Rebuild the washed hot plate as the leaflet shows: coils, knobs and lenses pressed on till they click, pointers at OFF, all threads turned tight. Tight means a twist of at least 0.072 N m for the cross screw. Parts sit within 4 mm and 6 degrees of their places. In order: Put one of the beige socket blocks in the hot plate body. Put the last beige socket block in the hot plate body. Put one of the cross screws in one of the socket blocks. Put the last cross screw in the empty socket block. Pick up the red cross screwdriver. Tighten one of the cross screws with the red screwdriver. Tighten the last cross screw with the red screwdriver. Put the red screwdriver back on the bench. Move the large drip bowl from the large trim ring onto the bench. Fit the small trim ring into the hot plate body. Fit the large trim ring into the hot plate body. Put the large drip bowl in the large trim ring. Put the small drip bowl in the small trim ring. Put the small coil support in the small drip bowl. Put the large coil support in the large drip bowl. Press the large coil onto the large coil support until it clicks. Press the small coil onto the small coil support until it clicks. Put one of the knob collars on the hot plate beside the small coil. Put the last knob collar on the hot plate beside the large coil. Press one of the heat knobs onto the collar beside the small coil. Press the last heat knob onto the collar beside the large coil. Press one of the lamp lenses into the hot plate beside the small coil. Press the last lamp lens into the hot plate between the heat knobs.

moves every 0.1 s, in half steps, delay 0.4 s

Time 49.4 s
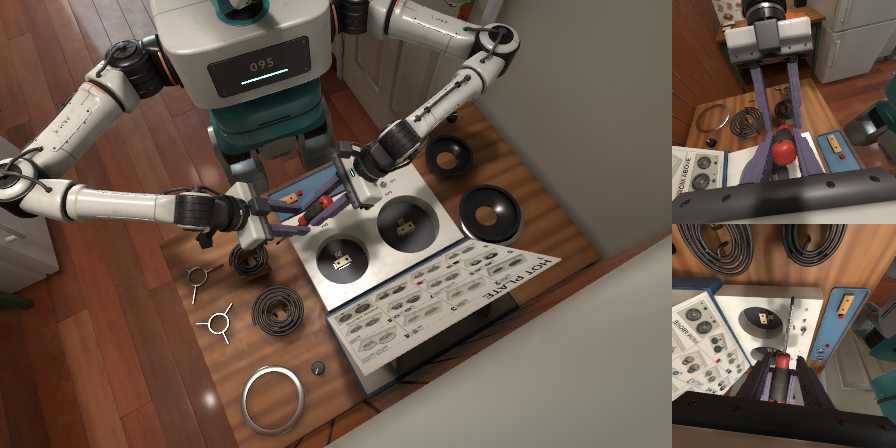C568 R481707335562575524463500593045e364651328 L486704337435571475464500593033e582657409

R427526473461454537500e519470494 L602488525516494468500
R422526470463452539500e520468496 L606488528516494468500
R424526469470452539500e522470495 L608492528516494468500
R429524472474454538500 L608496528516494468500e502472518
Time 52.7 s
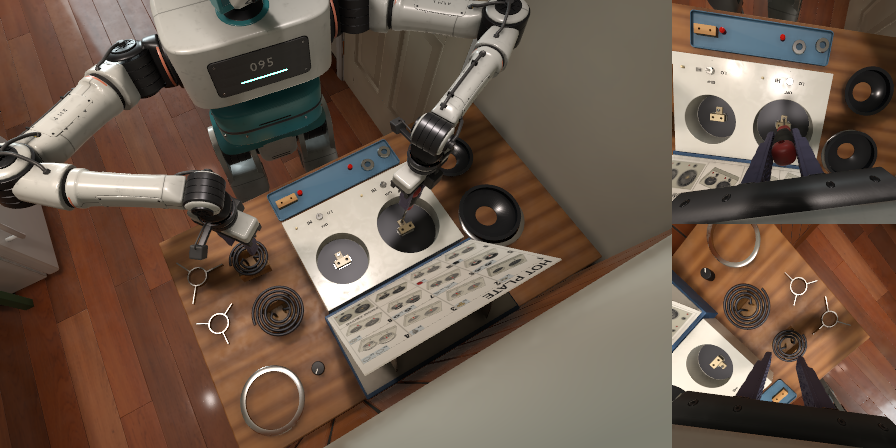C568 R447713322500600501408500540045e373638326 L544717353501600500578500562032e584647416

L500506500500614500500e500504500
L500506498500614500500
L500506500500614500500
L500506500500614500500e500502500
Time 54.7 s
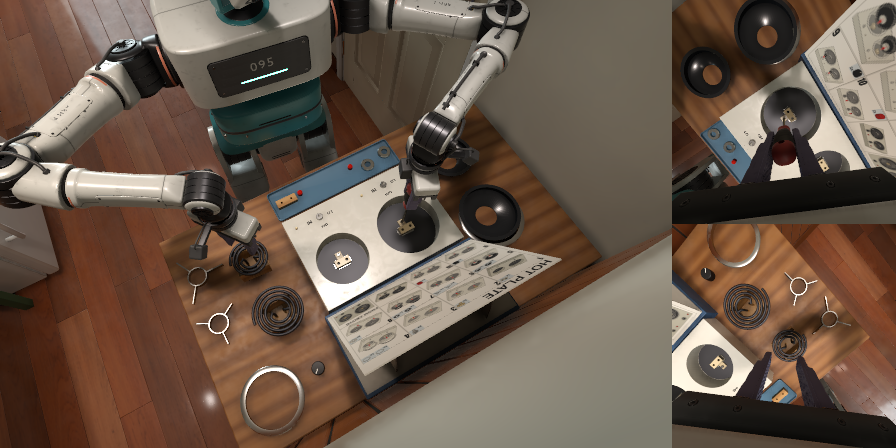C568 R447713322500600501409500540045e373638326 L544716353500600500516500401032e584649417

L500500500500398500500e500494502
L500500500500398500500
L500500498500396502500
L500500498498396502500e498494498
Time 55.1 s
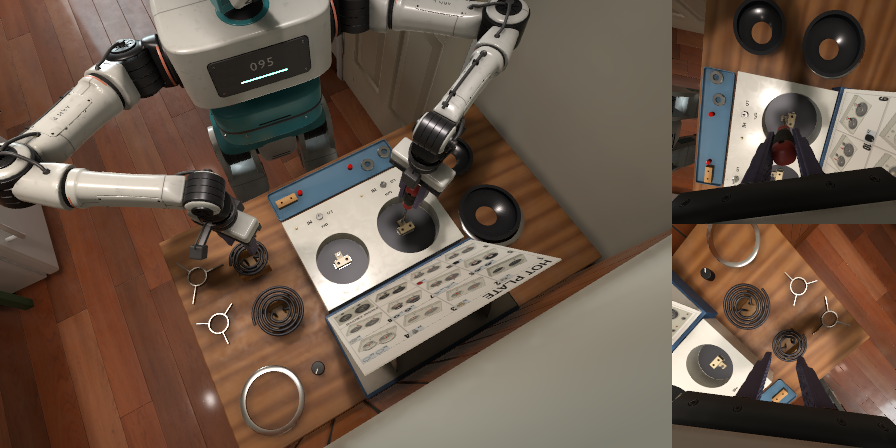C568 R447713322500600501409500540045e373638326 L544716353500600500581500441032e584648417

L500500500498398500500
L500498500500398500500
L500498500500396500500
L500500500500396500500e500494500
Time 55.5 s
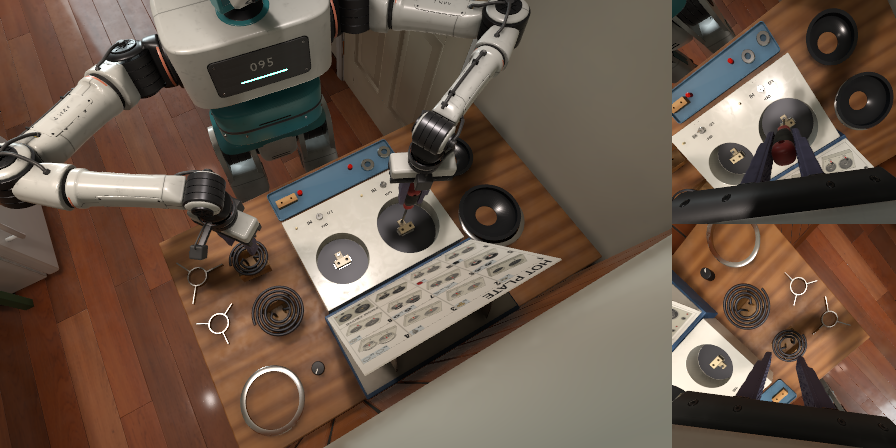C568 R447713322500600501408500540045e373638326 L544716352500600500599500515032e584648416

L500502500500404500500
L500504500500442500500
L500508500500488500500
L500508500500544500500
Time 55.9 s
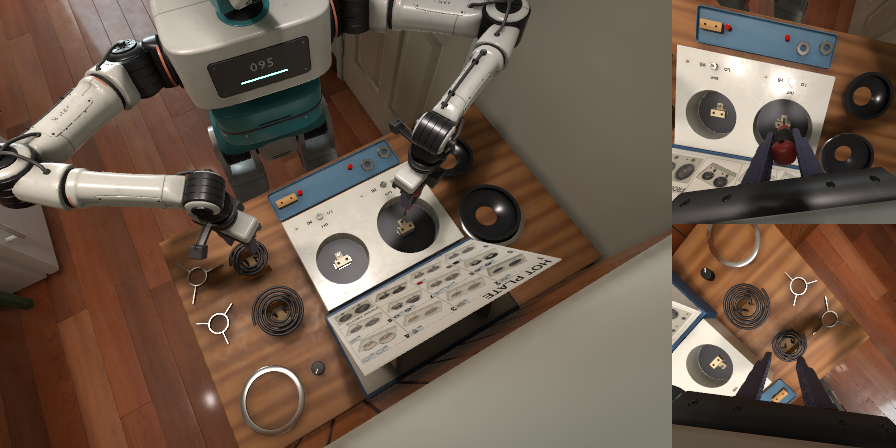C568 R447713322500600501408500540045e373638326 L544716352501600499559500581032e584647416

L500504500500590500500e500500502
L500504500500610500500
L500504500500614500500
L500504500500616500500e503506505
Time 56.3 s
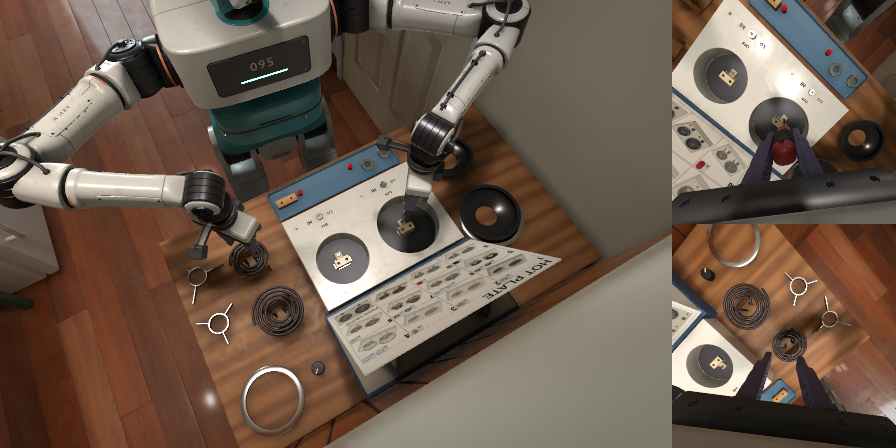C568 R447713322500600501409500540045e373638326 L544717352501600500524500597032e584647416

L500504502500616500500
L500504500500616500500
L500504500500616500500e500500502
L500504500500614500500
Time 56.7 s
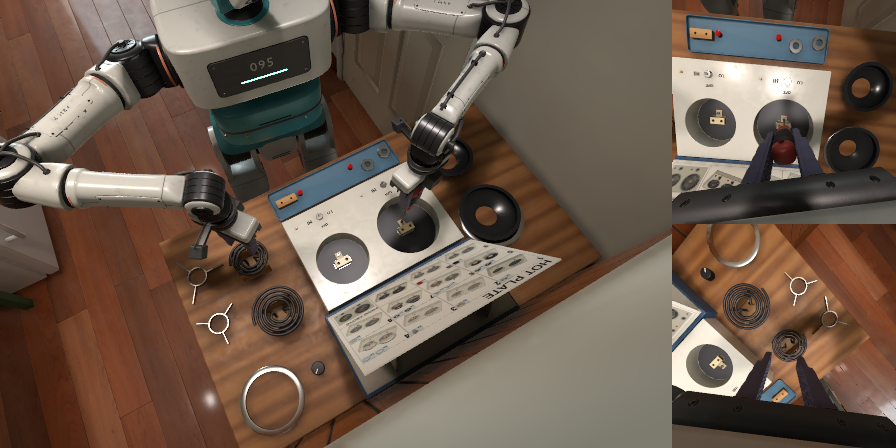C568 R447713322500600501408500540045e373638326 L544717352501600500581500559032e584647416

L500504500500614500500
L500504500500616500500
L500504500500616500500e500500500
L500504500500614500500
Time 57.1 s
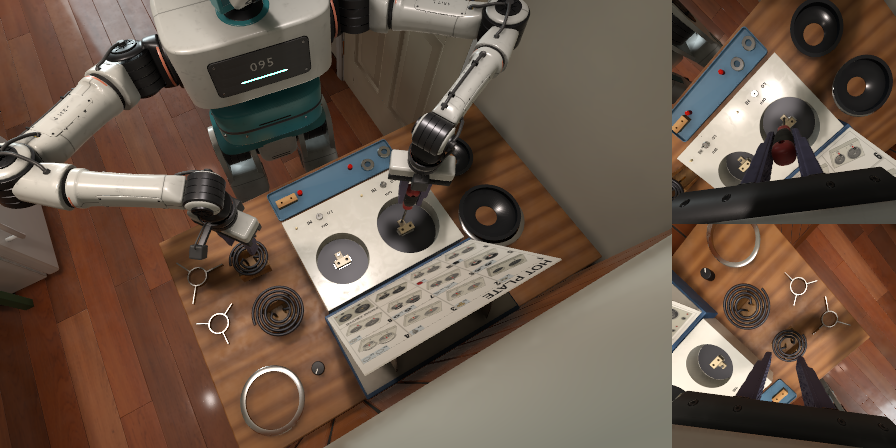C568 R447713322500600501409500540045e373638326 L544717353500600499597500476032e584648417

L500504500500614500500
L500504500500616500500
L502504502500616500500e500502502
L502504502500614500500
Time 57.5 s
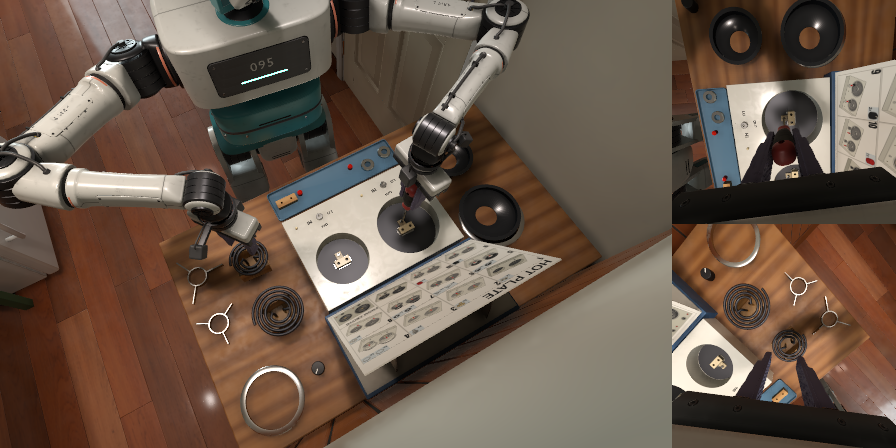C568 R447713322500600501409500540045e373638326 L544717353500600500545500411032e584649416

L500504500500614500500
L500504500500616500500e500502498
L500504500500616500500
L500504500500614500500
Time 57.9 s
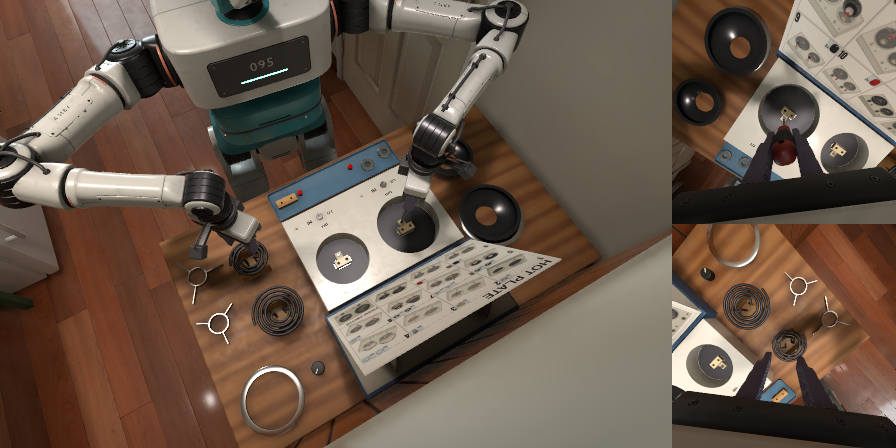C568 R447713322500600501409500540045e373638326 L544717353500600501461500408032e584649416

L500504500500606500500
L500504500500568500500e500496502
hold
hold
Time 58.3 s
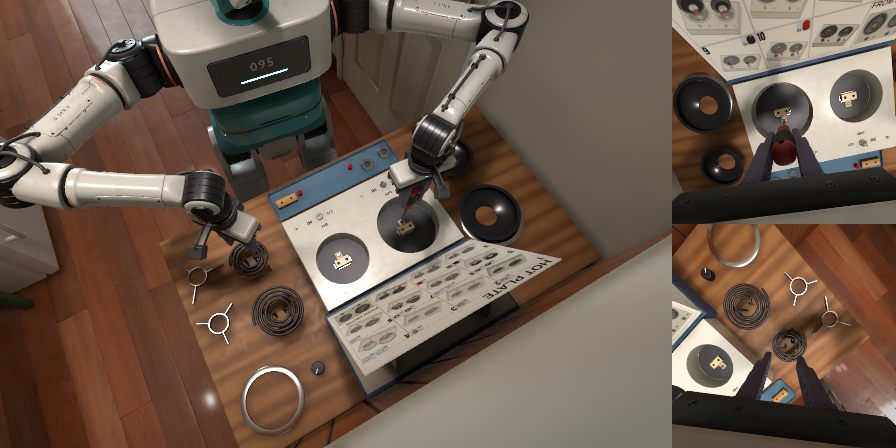C568 R447713322500600501409500540045e373638326 L544717353500600501405500470032e584650416

L500504500500502500500
hold
hold
L500498500498496500500
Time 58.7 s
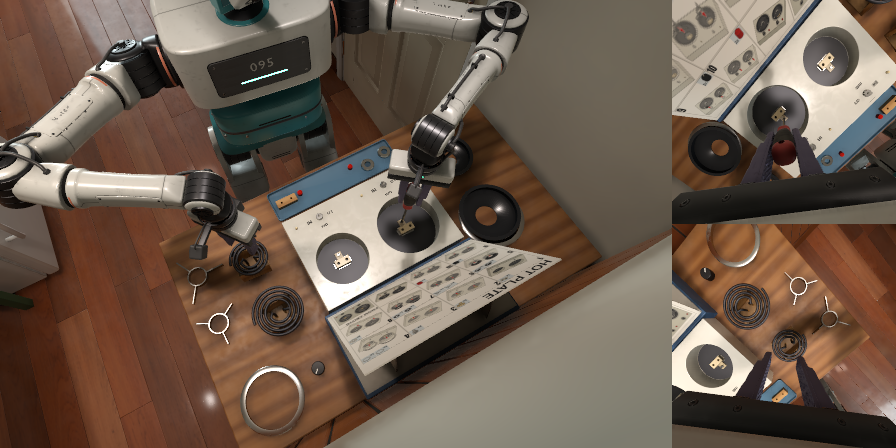C568 R447713322500600501408500540045e373638326 L544717353501600501402500520032e584650416

L502494500498486500500
L502494500500448500500
L500496500500408500500
L498500500500392500500
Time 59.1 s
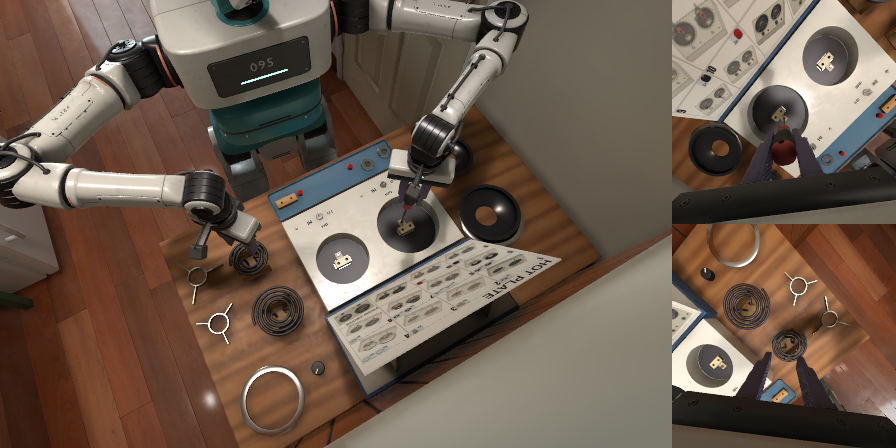C568 R447713322500600501409500540045e373638326 L544717353501600501402500520032e584650416

L500500500500388500500e500492502
L500500500500388500500
L500498500500388500500
L500500500500388500500
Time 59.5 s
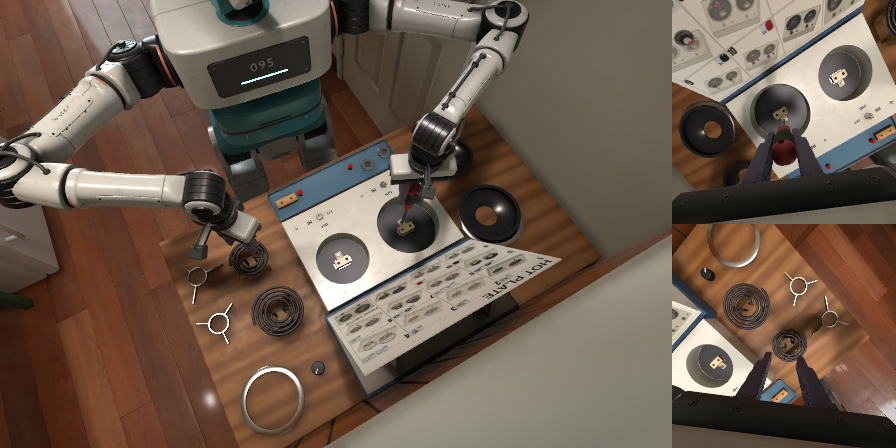C568 R447713322500600501409500540045e373638326 L544716353500600500402500482032e584650416

L500500500500388500500e500494502
L498500500500388500500
L498498500500388500500
L500500500500388500500e500496502
